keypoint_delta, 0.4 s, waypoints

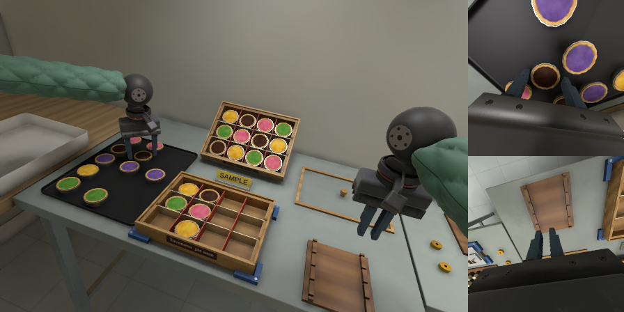R 304 371 364, 0 100 0, -95 0 32, 14. L -240 482 729, 0 100 1, -90 1 -44, 64. Camera 513, 6 53 84, 99 -11 0

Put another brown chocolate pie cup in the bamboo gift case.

R500500500 L500500500505500503497500499
